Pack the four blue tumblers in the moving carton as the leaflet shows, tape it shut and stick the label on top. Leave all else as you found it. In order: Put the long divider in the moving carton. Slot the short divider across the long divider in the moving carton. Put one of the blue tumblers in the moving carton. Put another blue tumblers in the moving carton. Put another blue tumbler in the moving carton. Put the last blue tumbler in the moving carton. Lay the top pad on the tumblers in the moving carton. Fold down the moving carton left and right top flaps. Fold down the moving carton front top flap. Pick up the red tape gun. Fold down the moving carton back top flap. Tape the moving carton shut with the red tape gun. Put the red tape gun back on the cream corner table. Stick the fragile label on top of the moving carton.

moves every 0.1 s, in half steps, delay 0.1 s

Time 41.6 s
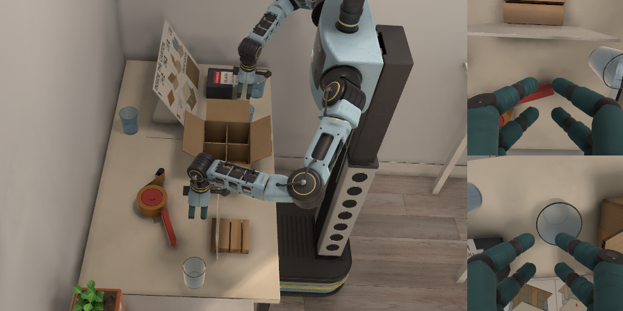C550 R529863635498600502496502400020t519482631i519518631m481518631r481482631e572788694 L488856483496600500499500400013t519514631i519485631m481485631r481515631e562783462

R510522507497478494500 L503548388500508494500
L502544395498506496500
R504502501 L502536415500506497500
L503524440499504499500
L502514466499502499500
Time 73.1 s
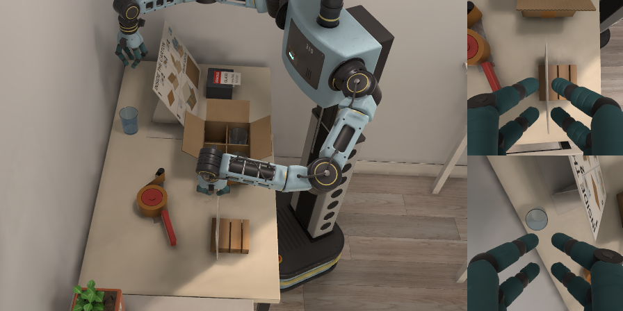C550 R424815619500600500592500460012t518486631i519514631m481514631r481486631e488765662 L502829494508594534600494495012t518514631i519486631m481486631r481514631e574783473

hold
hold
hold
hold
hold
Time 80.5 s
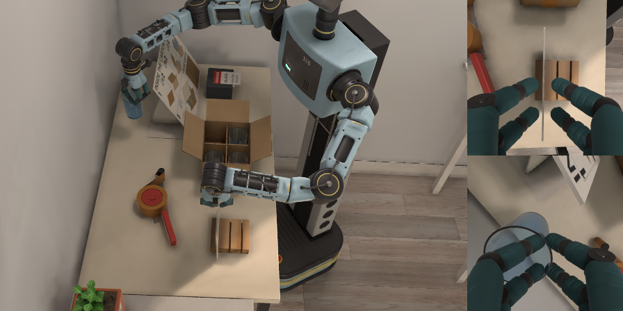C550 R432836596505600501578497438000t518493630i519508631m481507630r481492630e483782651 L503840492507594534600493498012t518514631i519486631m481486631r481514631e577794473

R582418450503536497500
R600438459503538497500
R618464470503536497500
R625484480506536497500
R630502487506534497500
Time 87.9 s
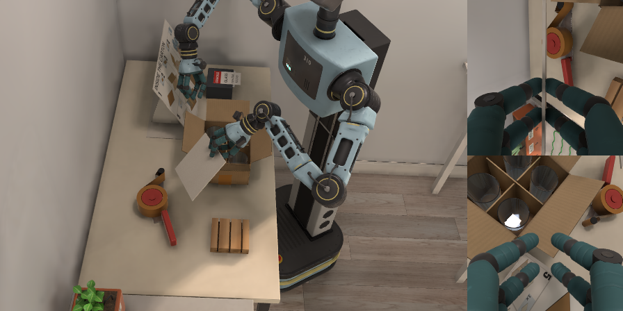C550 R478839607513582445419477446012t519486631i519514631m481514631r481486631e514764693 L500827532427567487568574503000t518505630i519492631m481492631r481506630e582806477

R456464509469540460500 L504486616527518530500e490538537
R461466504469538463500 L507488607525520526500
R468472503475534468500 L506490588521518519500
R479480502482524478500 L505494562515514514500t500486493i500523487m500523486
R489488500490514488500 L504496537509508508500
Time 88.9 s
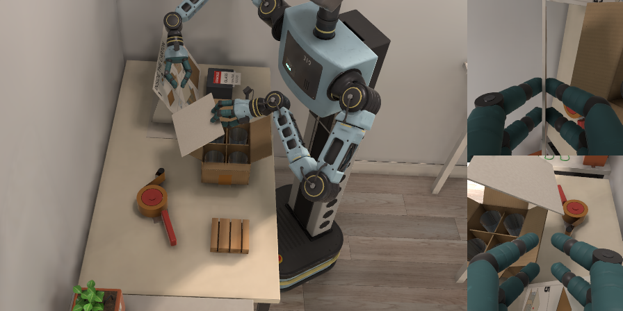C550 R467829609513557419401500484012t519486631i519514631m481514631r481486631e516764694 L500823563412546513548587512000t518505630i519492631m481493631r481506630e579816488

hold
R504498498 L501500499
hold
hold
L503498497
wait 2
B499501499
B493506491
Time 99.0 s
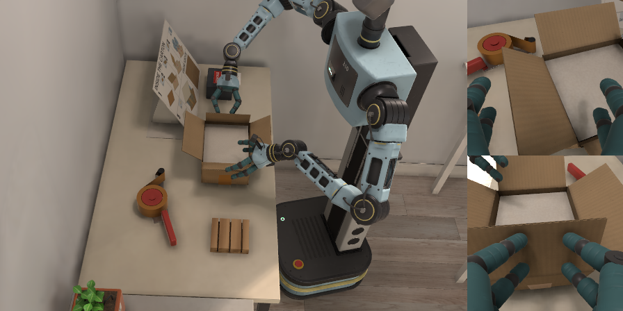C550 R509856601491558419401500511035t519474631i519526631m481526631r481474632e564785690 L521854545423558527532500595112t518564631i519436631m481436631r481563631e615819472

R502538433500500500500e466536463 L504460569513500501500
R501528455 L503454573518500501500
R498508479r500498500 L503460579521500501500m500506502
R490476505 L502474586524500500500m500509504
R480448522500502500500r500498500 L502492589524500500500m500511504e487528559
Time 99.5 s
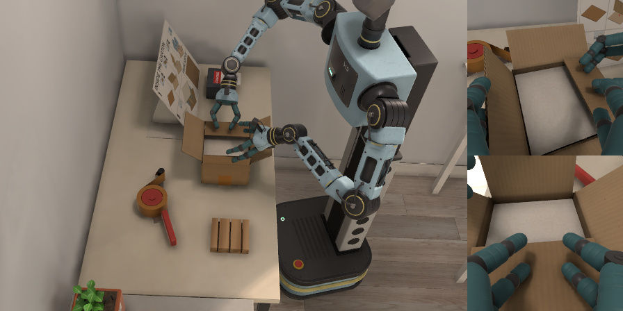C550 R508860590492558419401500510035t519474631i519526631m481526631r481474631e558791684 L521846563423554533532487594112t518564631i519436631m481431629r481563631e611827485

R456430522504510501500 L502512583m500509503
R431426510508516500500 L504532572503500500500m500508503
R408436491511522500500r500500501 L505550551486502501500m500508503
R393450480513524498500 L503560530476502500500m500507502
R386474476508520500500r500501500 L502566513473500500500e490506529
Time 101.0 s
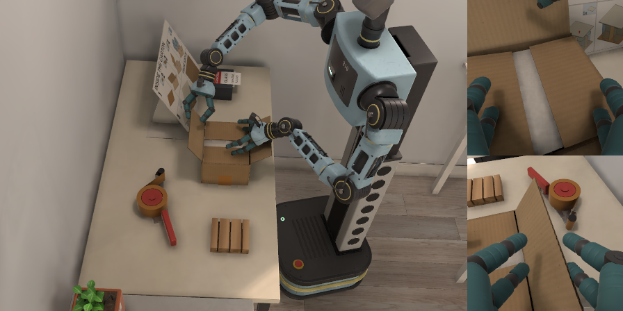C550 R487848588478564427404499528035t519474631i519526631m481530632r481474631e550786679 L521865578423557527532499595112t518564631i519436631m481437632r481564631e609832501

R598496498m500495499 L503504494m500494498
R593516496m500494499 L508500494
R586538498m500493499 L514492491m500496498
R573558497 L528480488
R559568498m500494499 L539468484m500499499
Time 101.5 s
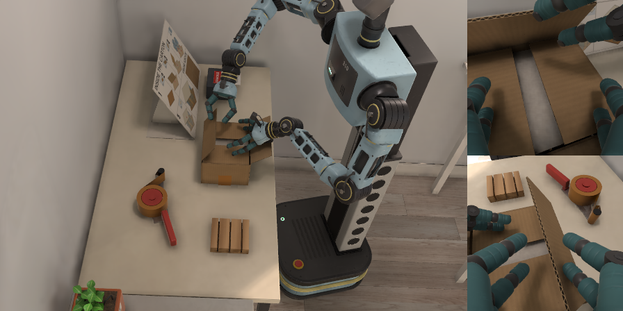C550 R506853588478564427404499528035t519474631i519526631m481527631r481474631e556784686 L523863578423558527532499595112t518564631i519436631m481432630r481564631e610832500

R542564498 L548456484m500501500e520498475
R527550498 L545454484m500503501
R515530498 L536464487m500504501
L527474492m500503501
R504506498 L515486495
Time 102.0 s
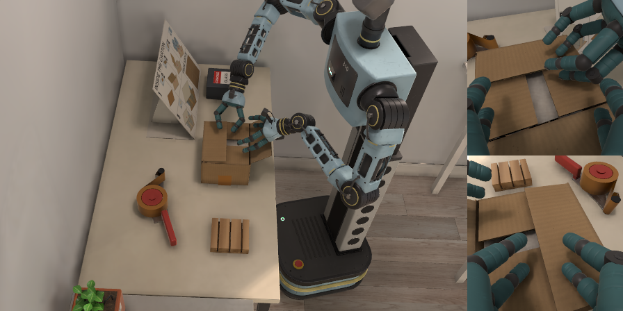C550 R511862588478564426404499528035t519474631i519526631m481526631r481474631e557787685 L532855575423558527532499595112t518564631i519436631m481435631r481564631e615832496

hold
hold
hold
R499492499t500488500i500512500m500509500r500488500 L498496487499498499500t500487500i500511500m500513500r500488500
R493478499t500476500i500524500m500525500r500476500 L493494472496498496500
R479456499t500466500i500534500m500542498r500466500 L482488445494496492500t500488500i500511500m500512500r500489500
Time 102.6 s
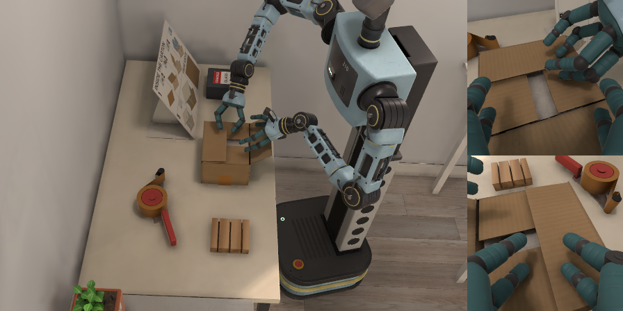C550 R511862588478564426404499528039t519472631i519528631m481526631r481473631e557787685 L532854574423558526532500595108t518562631i519438632m481438631r481562632e615832495

R466438498t500470500i500531499m500548494r500469500e492474503 L472484422492494488500t500488500i500510500m500511500r500490500e477480457
R456426497t500482499m500539490r500479499 L462482400489492482500t500488500i500510499m500512500r500489499e471472446
R456420495m500513497 L460482384489494479500t500488500i500510500m500512500r500490500e469466439
R468422487500506503500m500496502 L464488377486500476500t500488500i500510500m500511500r500489500e475456430
R482432478499514507500t500499500i500502500m500489505 L470496374486508476500t500488500i500512500m500512500r500488500e480446422
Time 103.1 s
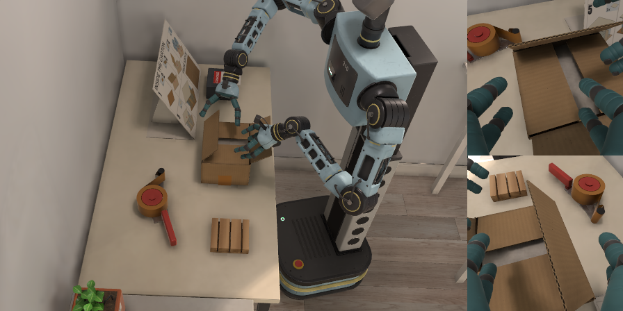C550 R503847588478565427404500528112t519435631i519565631m481577626r481435631e556781686 L525851554430569518528503596068t518539631i519456631m481459631r481544631e609825482

R492448473499524510500m500491504 L477506372486520474500t500494500i500511500m500512500r500489500
R498466473497530509500 L484516370488530472500t500495500i500511500m500505500r500489500
R505474486496536507500 L489526373488540472500t500497500i500505500m500505500r500495500
R513472498492540506500 L494532374489546471500i500505500r500495500
R530456506490542502500 L495536376492546473500t500496499i500506499m500508499r500494499
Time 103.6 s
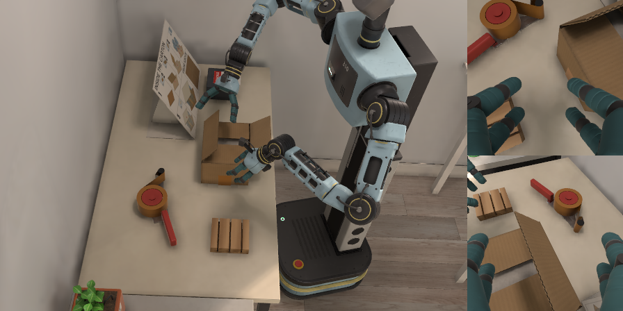C550 R501837583461562432412495547112t519434631i519566631m481567631r481434631e557782687 L520855526449583522548506587044t518529631i519469632m481470631r481530631e608810465

R543444507487538499500 L497536377492544476500t500499500i500501500m500501500r500499500
R543446504489528498500 L500542380495540482500i500501500r500499500
R533460503491518497500 L501548381494536486500m500498500r500501500
R518480501 L503554382497530492500
L503558385498524496500
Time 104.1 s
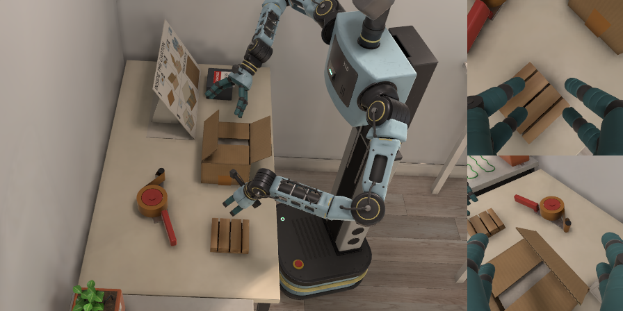C550 R508827585446558439425500566112t519434631i519566631m481566631r481434631e562781690 L519865498472591530574501567040t518528631i519471631m481472631r481528631e607803460

R503498500 L504558395499518499500
L505552406497516500500
L506540429499512501500
L504526452499508501500
L502514477
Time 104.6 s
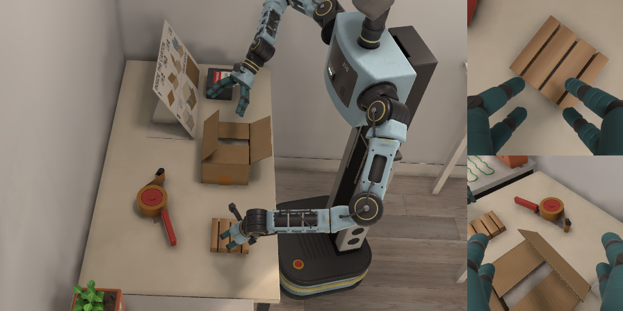C550 R509826584446558439425500566112t519434631i519566631m481566631r481434631e562781690 L519875478477591534582500558040t518528631i519472631m481472631r481528631e606804461

hold
L501500499
hold
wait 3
R501500501 L502498504
hold
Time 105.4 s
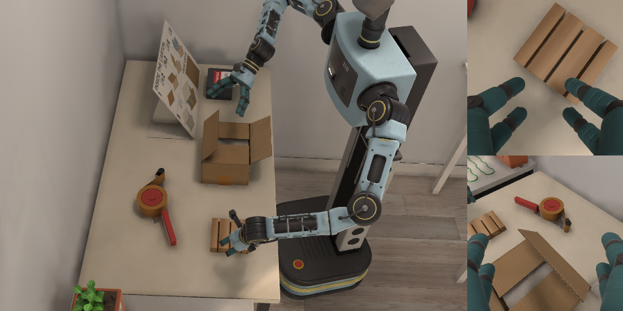C550 R509827584446558439425500566112t519434631i519566631m481566631r481434631e562781690 L519877475477591534583500556040t518528631i519472631m481472631r481528631e605804461

hold
hold
hold
B503500497
B512499488
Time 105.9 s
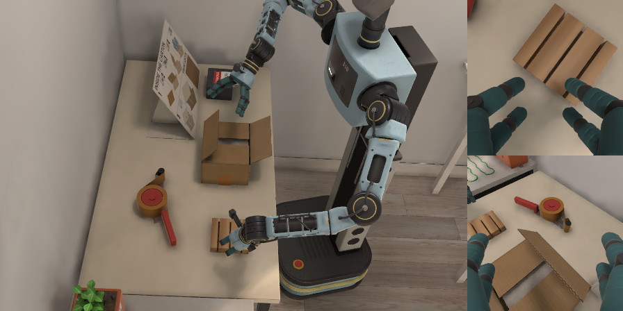C550 R509826585446558439425500567112t519434631i519566631m481566631r481434631e562781690 L519877476477591534583500556040t518528631i519472631m481472631r481528631e604804461

B524497475
B535496463
B543495455
R494504503 B547494451
B547494452
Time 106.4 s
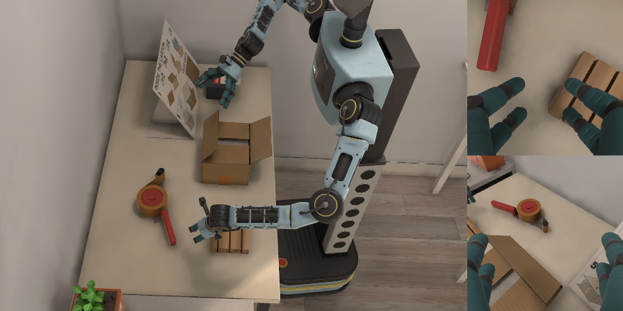C550 R491827599438558447435500576112t519434631i519566631m481566631r481434631e559781696 L486878490482591537590500544040t518528631i519472631m481472631r481528631e569804464

B542495457
B533497465
B522498476
B510499489
hold
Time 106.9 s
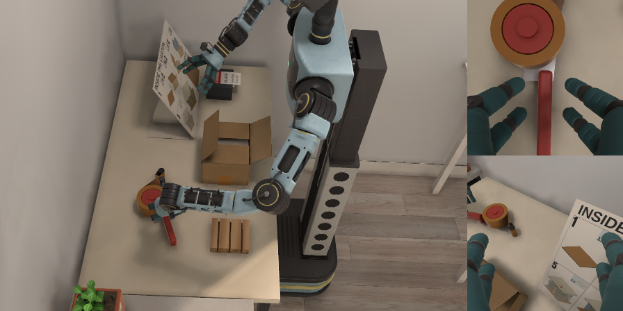C550 R478827613432558454444501583112t519434631i519566631m481566631r481434631e557780702 L461878505486591538594500533040t518528631i519472631m481472631r481528631e541804469

hold
hold
hold
hold
hold
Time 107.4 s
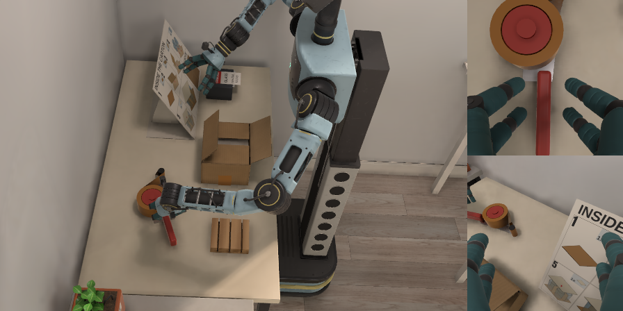C550 R479827613432558454444500583112t519434631i519566631m481566631r481434631e557781701 L462877505486591538594500534040t518528631i519472631m481472631r481528631e541804469

hold
hold
L503508500
L501520501
L500536503500502500500
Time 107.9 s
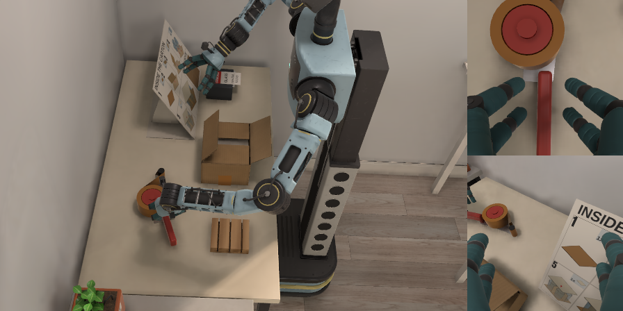C550 R479827613432558454444500583112t519434631i519566631m481566631r481434631e557781701 L462879504486591538594500534040t518528631i519472631m481472631r481528631e541805470

L500548503
L501554501
L503554500
L503544500
L503534500
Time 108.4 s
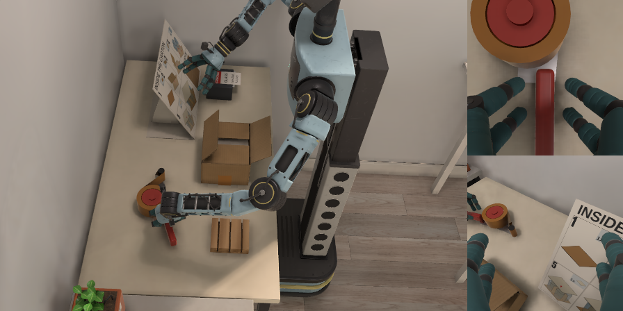C550 R479827613432558454444500583112t519434631i519566631m481566631r481434631e557781701 L461890505487591539594500533040t518528631i519472631m481472631r481528631e539809475

hold
L501508501
hold
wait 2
L503498500t500495500i500506500m500505500r500495500
hold
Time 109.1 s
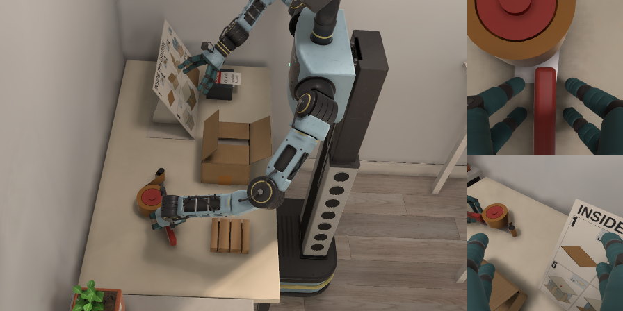C550 R479827613432558454444500583112t519434631i519566631m481566631r481434631e557781701 L461893505486591538594500533040t518528631i519472631m481472631r481528631e538810477

Lt500495500m500505500r500495500
Lt500495500i500506500m500505500r500495500
Lt500495500i500506500m500505500r500495500
Lt500495500i500506500m500505500r500495500
Lt500495500i500506500m500505500r500495500
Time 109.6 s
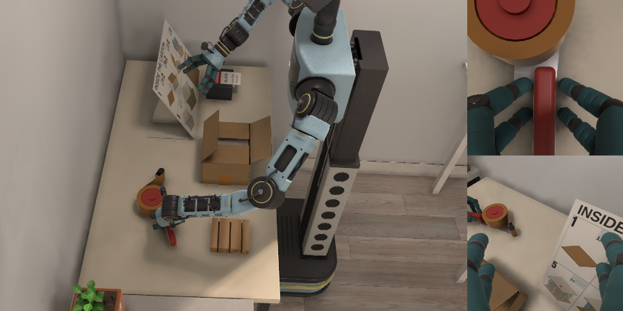C550 R479827613432558454444500583112t519434631i519566631m481566631r481434631e557781701 L462893505486591538594500533023t518519631i519481631m481479631r481521631e538810477

Lt500495500i500506500m500505500r500495500
Lt500499500i500500499m500505500r500495500
Lt500494497i500510496m500509497r500491497
Lt500483492i500527487m500525488r500476488
Lt500473485i500539475m500537476r500463476
R501498496500498503500 Lt500472484i500541472m500540473r500461473
R501494487500494508500 Lr500462474
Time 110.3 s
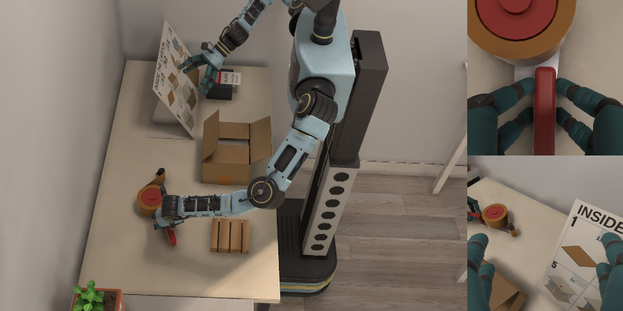C550 R479827613432558454444500583112t519434631i519566631m481566631r481434631e557781701 L462893505486591538594500533015t518515630i519484631m481484631r481515631e538810477

R499488472504486520500 Lt500473485
R497480453504478534500
R496476434507470545500 L500490500
R497476418511466553500 L500478500
R502490407522476550500 L500456500
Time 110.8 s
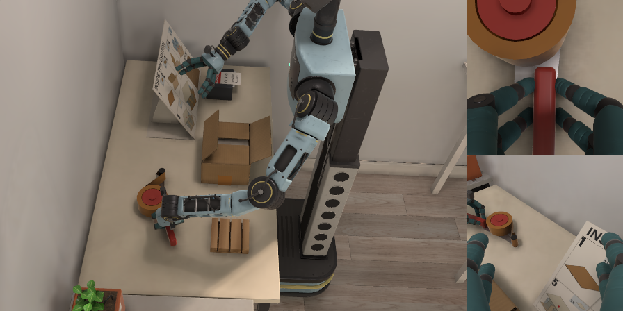C550 R478824605429547448436487576112t519434631i519566631m481566631r481434631e554785700 L462893505486591538594500533015t518515630i519484631m481484631r481515630e538810476

R512512402534496543500e435590429 L499432501500504503500
R523532401542518528500e422608395 L497416506499514513500
R533548405542534514500e424616361 L492412514494532527500
R542552405531536496500 L488420522492546539500
R548546398512526478500 L485428525490554546500
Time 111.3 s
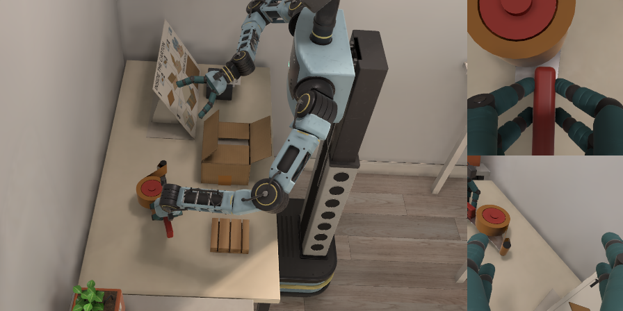C550 R479827584418539458443452566112t519434631i519566631m481566631r481434631e540805682 L460879506483591537597507525015t518515630i519484631m481484631r481515630e541805470

R550534393489510465500 L485436525489554547500
R550522393471496457500e491538415 L487440523488554549500
R547514399460488455500e498522443 L488444519486550550500
R543508406456486456500e503516459 L491448513485548552500
R535506421459488462500e506514470 L495454506481544553500
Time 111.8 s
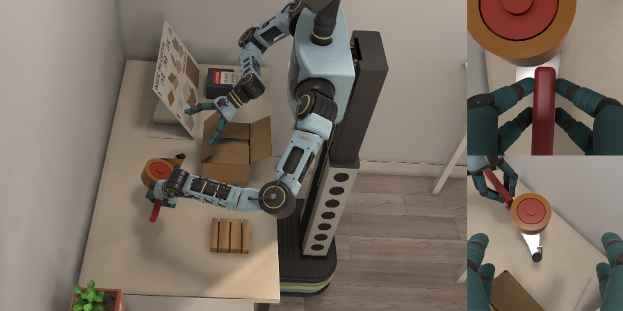C550 R489835560427555460438471573112t519434631i519566631m481566631r481434631e535819657 L456865510466586538589542483015t518515630i519484631m481484631r481515630e545800464

R526504442469490471500 L497458500479542555500
R517502467481492482500 L500462497480538557500
L501466493478536559500
L504468490477534560500
L504468487477534560500
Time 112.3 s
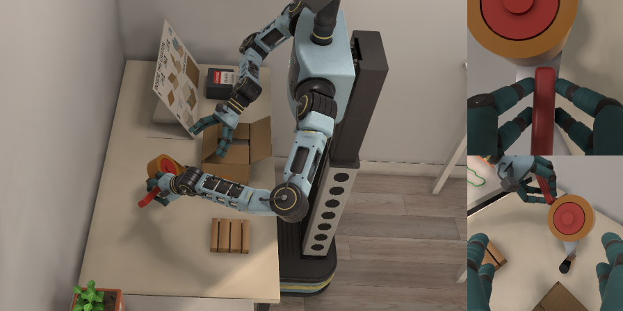C550 R494837547441558443430500572112t519434631i519566631m481566631r481434631e536821652 L454856510441571539548569446015t518515630i519484631m481484631r481515630e554794458

L504466490475534559500t501474486m500540472r500463475
L503462491472532556500
L504452498467530554500
L506440505459528550500
L509428517452524546500
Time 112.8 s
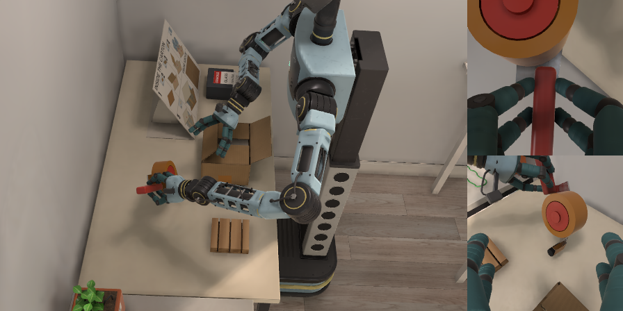C550 R494837547441558443430500572112t519434631i519566631m481566631r481434631e536821653 L454847507424550542501565424015t519515630i519484631m481484631r481515630e560789454

L508416524446520540500
L508412527443514535500
L507410525443510532500
L507420522450506527500
L505438515464504521500
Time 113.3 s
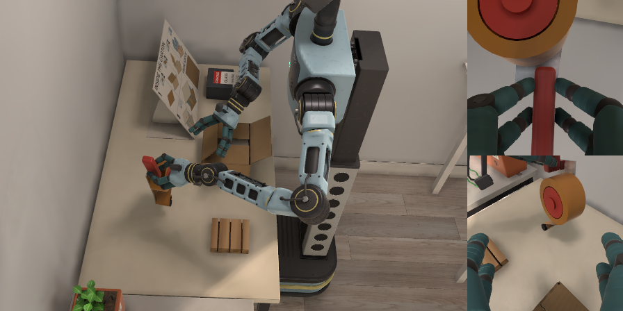C550 R494837547441558443430500572112t519434631i519566631m481566631r481434631e536821653 L455829512416543533475523406015t519515630i519484631m481484631r481515630e565790454

L503462511479502514500
hold
hold
L503496503
hold
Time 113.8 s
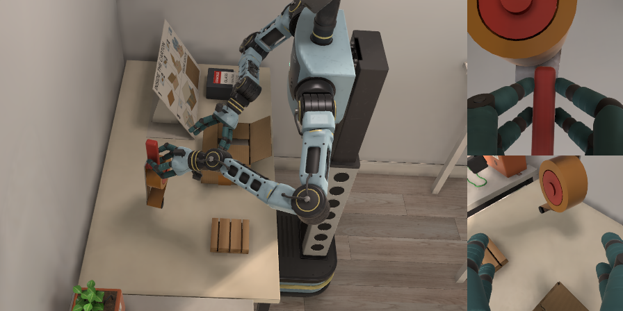C550 R494837547441558443430500572112t519434631i519566631m481566631r481434631e536821653 L455823513413540528473509404015t519515630i519484631m481484631r481515630e565790454

hold
hold
hold
L504498504
R504498504
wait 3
B499499501
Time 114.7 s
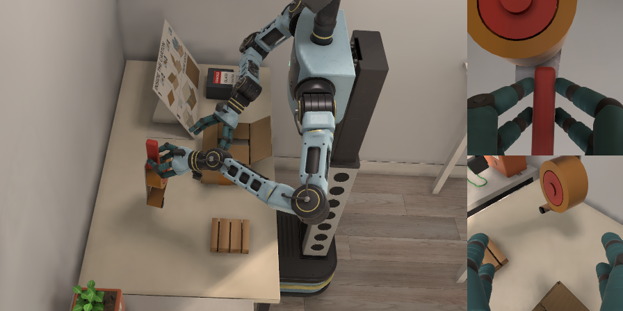C550 R494836547441558443430500572112t519434631i519566631m481566631r481434631e536821653 L455823513413540528473509404015t519515630i519484631m481484631r481515630e565790454

B494495505
B485488514
R506498505 B474478525
L514490508t500475487m500540471r500463476 B465470534
B458465539
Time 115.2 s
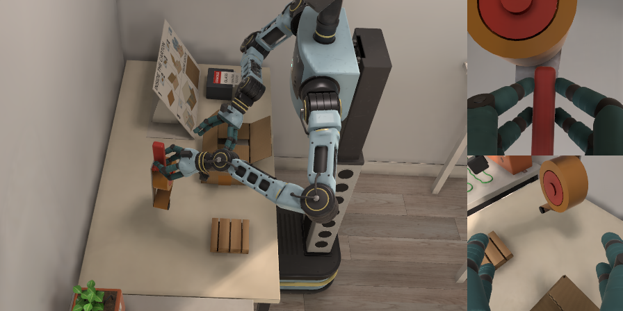C550 R503837548445558440426500568112t519434631i519566631m481566631r481434631e542821658 L466824512412540524478509403015t519515630i519484631m481484631r481515630e584790461

B455462542
B455461543
B458462542
B462467537
B470474529
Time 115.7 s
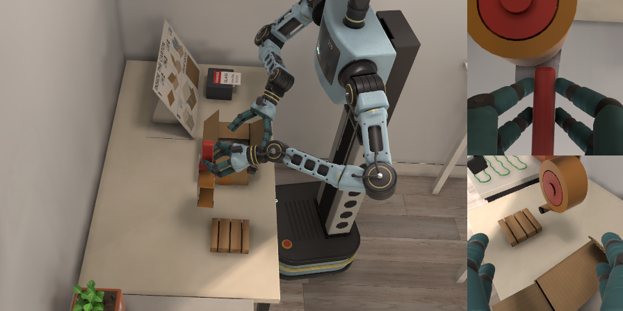C550 R531836556454558433418500557112t519434631i519566631m481566631r481434631e551821667 L499823515409540511492509401015t519515630i519484631m481484631r481515630e618790478

B479483520
B490492510
hold
hold
hold
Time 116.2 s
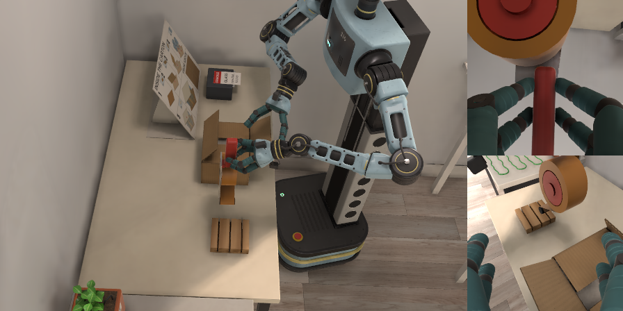C550 R542837560458558430414500551112t519434631i519566631m481566631r481434631e555821672 L513823517409540505499509400015t519515630i519484631m481484631r481515630e634790488

hold
hold
hold
hold
hold
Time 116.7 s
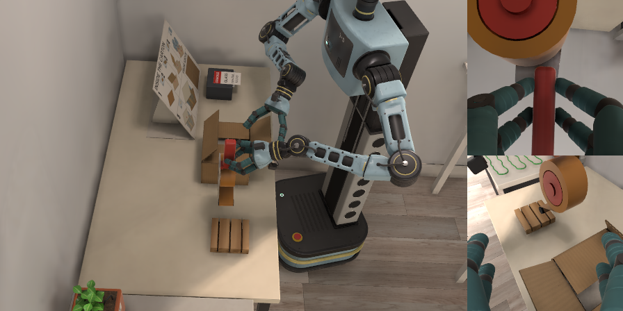C550 R542837560458558430414500551112t519434631i519566631m481566631r481434631e555821672 L513823517409540505499509400015t519515630i519484631m481484631r481515630e634790488

hold
hold
hold
R503510506
R502524507 Lm501541470r501463476
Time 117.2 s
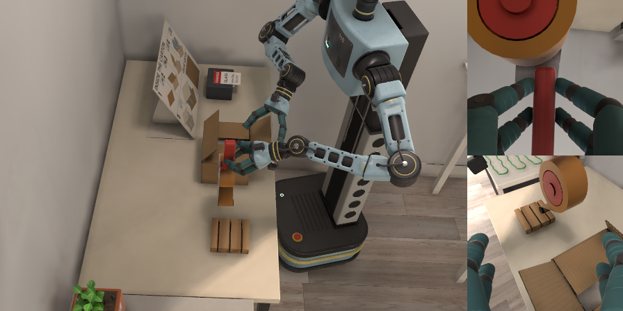C550 R542837560458558430414500551112t519434631i519566631m481566631r481434631e555822673 L513823517409540505499509400015t519515630i519484631m481484631r481515630e634790488

R499550510
R496570510
R493578510499500501500e516510518
R488566508
R473534505499500504500
